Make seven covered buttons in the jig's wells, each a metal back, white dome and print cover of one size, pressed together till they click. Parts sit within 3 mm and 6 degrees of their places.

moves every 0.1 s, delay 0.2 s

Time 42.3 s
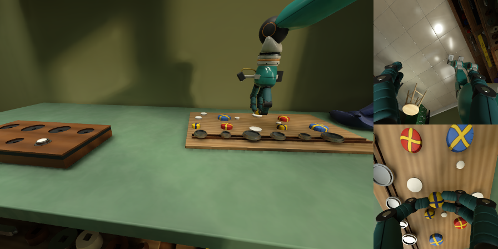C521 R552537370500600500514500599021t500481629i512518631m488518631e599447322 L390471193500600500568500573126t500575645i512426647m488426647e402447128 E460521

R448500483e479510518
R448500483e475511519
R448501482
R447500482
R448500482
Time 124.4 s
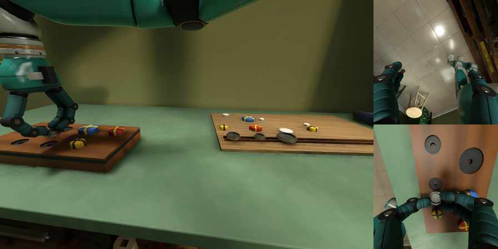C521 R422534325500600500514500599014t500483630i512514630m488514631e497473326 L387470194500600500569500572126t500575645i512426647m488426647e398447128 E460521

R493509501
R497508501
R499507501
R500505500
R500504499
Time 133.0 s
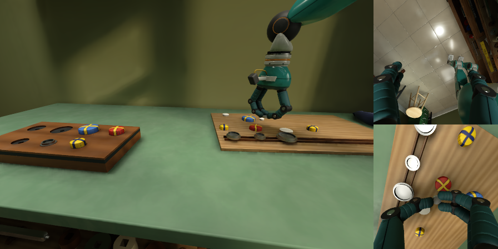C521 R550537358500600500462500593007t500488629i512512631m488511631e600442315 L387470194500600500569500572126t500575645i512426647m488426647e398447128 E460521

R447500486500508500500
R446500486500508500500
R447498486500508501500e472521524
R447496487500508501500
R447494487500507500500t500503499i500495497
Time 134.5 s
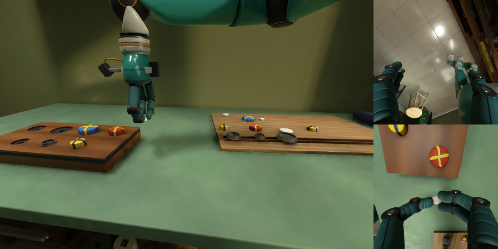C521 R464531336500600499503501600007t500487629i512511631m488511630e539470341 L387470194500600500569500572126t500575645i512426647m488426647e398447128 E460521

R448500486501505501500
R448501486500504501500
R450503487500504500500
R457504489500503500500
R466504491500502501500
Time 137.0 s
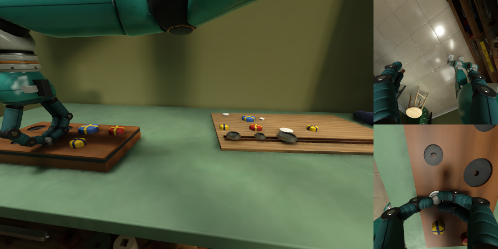C521 R419539326500600500515500599007t500487630i512511631m488511630e494475323 L387470194500600500569500572126t500575645i512426647m488426647e398447128 E460521

Rt500497500
Rt500498500
Rm500502500
Ri500501500
hold
R500499500
R501494500
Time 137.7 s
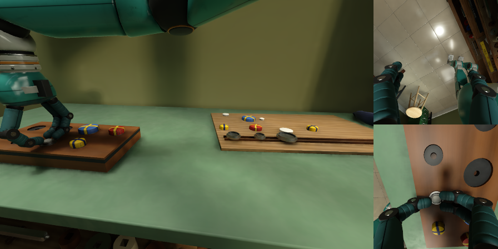C521 R419539326500600500515500599013t500484629i512514631m488515630e494475323 L387470194500600500569500572126t500575645i512426647m488426647e398447128 E460521

R503489500
R512485502
R523483505t500496500i500504500m500504500
R536487508t500492500i500508500m500508500
R546492510
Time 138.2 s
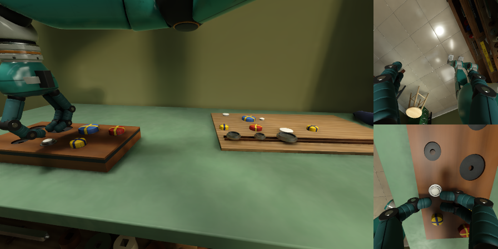C521 R424533327500600500515500599015t500484629i512515631m488515630e499473328 L387470194500600500569500572126t500575645i512426647m488426647e398447128 E460521

R551497511e549496524
R552499511
R553500510
R553501510
R553500511
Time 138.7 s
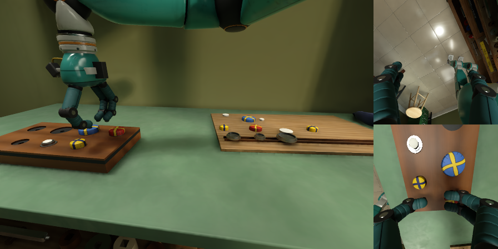C521 R451531332499600500515500599029t500476629i512522631m488523630e526472339 L387471194500600500569500572126t500575645i512426647m488426647e398447128 E460521

R553500511
R553501511e552489502
R553502511
R553503511500500499500
R552504511
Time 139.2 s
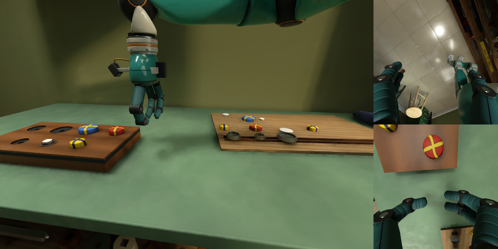C521 R480532338500600500515500599029t500476629i512523631m488523630e555467341 L387470194500600500569500572126t500575645i512426647m488426647e398447128 E460521

R553507510
R553508511
R552508511
R552508510
R553506510
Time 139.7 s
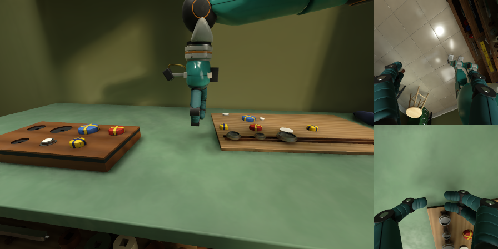C521 R508535343500600500515500599029t500476629i512523631m488523630e581459333 L387470194500600500569500572126t500575645i512426647m488426647e398447128 E460521

R553504511
R553502511
R553500511
R553500511
R553500510
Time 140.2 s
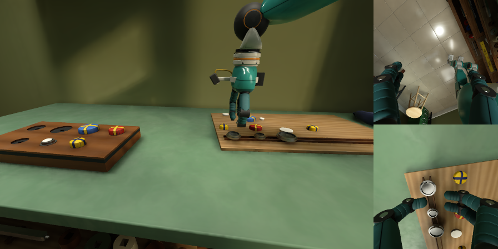C521 R537537349500600500515500599029t500476629i512523631m488523630e597445319 L387470194500600500569500572126t500575645i512426647m488426647e398447128 E460521

R554500510
R554499511e511484479
R553500511500499499500
R552500511
R553502510
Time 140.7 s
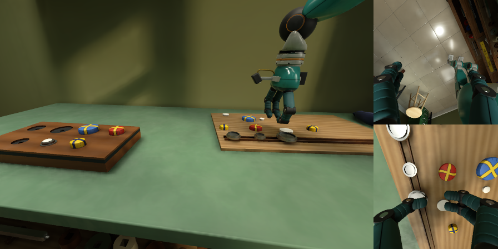C521 R566537355500600500515500599029t500476629i512523631m488523630e604434307 L387470194500600500569500572126t500575645i512426647m488426647e398447128 E460521

R550502509500500500500
R543503508
R535504507
R524504505
R515503503
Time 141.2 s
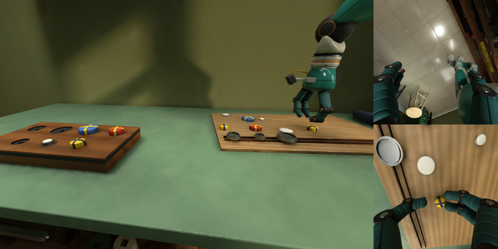C521 R591538359500600500514500599029t500476629i512523631m488523630e605433303 L387470194500600500569500572126t500575645i512426647m488426647e398447128 E460521

R507501501
hold
R500500500
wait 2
R499506500
R499512500
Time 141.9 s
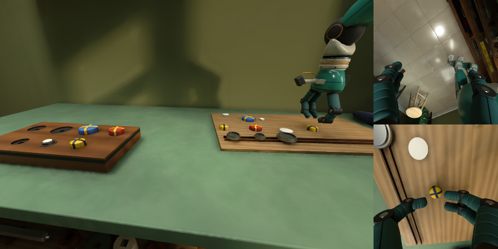C521 R595539360500600500514500599029t500476629i512523631m488523630e605433303 L387470194500600500569500572126t500575645i512426647m488426647e398447128 E460521

R499514500
R500514500
R500511500
R500507500t500506500i500496500m500496500
R500503500i500495500m500495500
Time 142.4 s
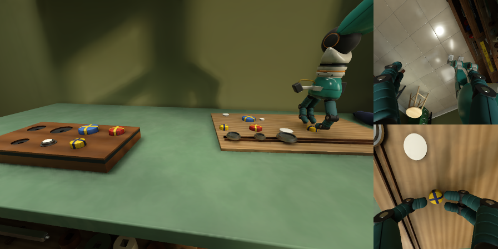C521 R595545360500600500514500599029t500476629i512523631m488523630e605436306 L387470194500600500569500572126t500575645i512426647m488426647e398447128 E460521

R500502500i500495500
Rt500503500i500495500m500495500
Rt500499499i500498499m500499499
Rt500504497i500495497m500495498
Rt500509494i500491495m500492496
Rt500512494i500490495m500491496
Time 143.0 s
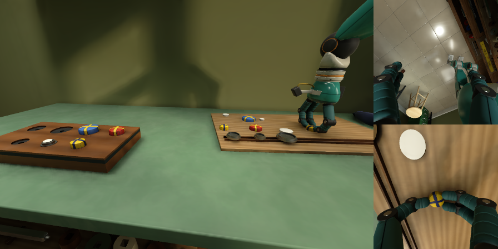C521 R595547360500600500514500599021t500480629i512518631m488519630e604436307 L387470194500600500569500572126t500575645i512426647m488426647e398447128 E460521

Ri500489495m500490496
R500497500t500513494
R500492500
R495485499m500489495
R486479497
R472480494
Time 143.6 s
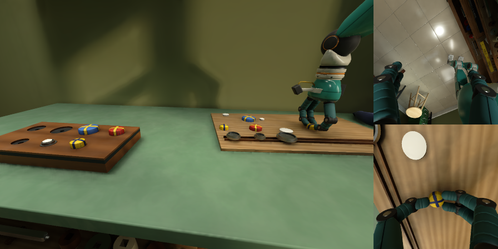C521 R594543360500600500514500599021t500481630i512518631m488519631e605434305 L387470194500600500569500572126t500575645i512426647m488426647e398447128 E460521

R459486491
R450493490
R447498490500499500500
R445500489
R445500489
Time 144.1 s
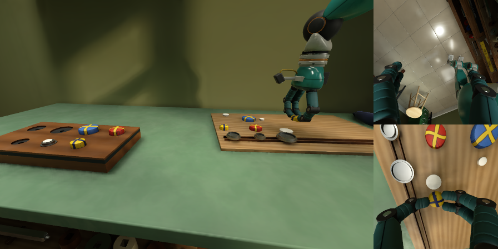C521 R572537355500600500514500599021t500481630i512518631m488519631e604433305 L387470194500600500569500572126t500575645i512426647m488426647e398447128 E460521

R446500489500499501500
R445501489
R445501488
R445500488499499500500
R445500489
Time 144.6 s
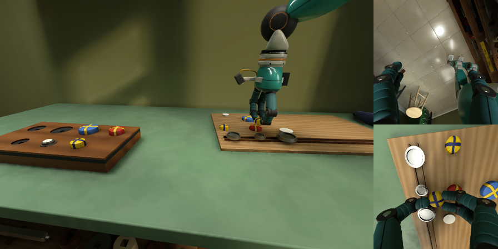C521 R542537349500600500512500599021t500481630i512518631m488519631e599442316 L387470194500600500569500572126t500575645i512426647m488426647e398447128 E460521

R445499489500499500500e473529529
R446497489e467526528
R446495489500499501500
R446494488500499501500
R446492489500499500500
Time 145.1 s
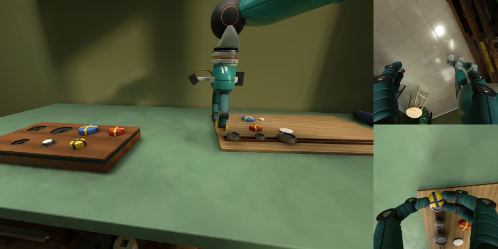C521 R512536343500600500510500599021t500481630i512518631m488518631e584458331 L387470194500600500569500572126t500575645i512426647m488426647e398447128 E460521

R446491489500499500500
R446493489
R446495488500499500500e447512512
R445497488e446509508
R445498488500499501500
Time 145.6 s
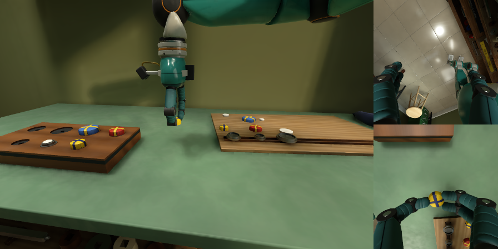C521 R483532337500600500509500600021t500481630i512518631m488518631e558468341 L387471194500600500569500572126t500575645i512426647m488426647e398447128 E460521

R445498489501499501500
R446501488
R446500488500499500500
R447500489
R447501489500499501500
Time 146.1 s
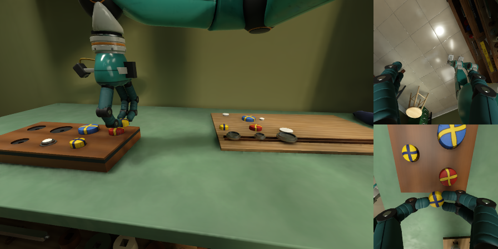C521 R453531331500600500507500600021t500481630i512518631m488518631e528473340 L387470194500600500569500572126t500575645i512426647m488426647e398447128 E460521

R452503490
R459503491e461498482
R469503494
R480502496
R489502497
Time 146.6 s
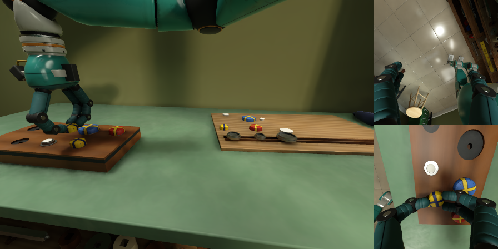C521 R429532326500600499506501600021t500481630i512518631m488518631e504473331 L387470194500600500569500572126t500575645i512426647m488426647e398447128 E460521

hold
hold
hold
hold
hold
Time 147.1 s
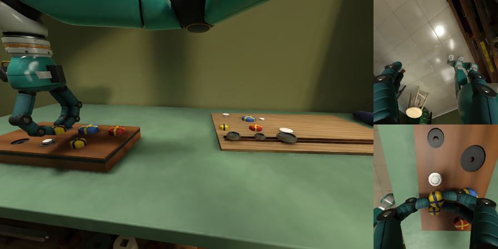C521 R427533326500600500506500600021t500481630i512518631m488518631e502473329 L387470194500600500569500572126t500575645i512426647m488426647e398447128 E460521

R493503500
R486505501
R484507500
R486507500
R490507500
R495507501
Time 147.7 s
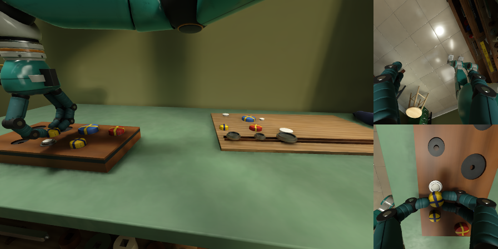C521 R421535326500600500506500600021t500481630i512518631m488518631e496475325 L387470194500600500569500572126t500575645i512426647m488426647e398447128 E460521

R499507500
R500507500
R500508500
R500509500
R500512500500500499500
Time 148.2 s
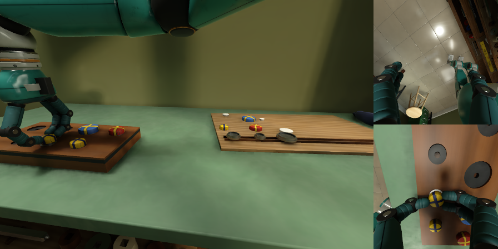C521 R419538326499600500506500600021t500481630i512518631m488518631e494476323 L387470194500600500569500572126t500575645i512426647m488426647e398447128 E460521

R500511500
R501512500
R501511500t500509496i500492497m500492497
R501506500t500503499i500497499m500497499
R501501500t500499500i500501500m500500501
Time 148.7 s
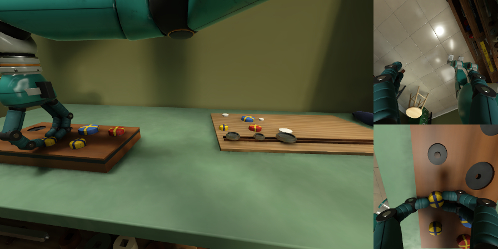C521 R419540326499600500506500600021t500480629i512518630m488519630e494477323 L387470194500600500569500572126t500575645i512426647m488426647e398447128 E460521

R501500500t500498500i500502500m500502500
Rt500497500i500503500m500503500
Rm500503500
Ri500502500
R500499500
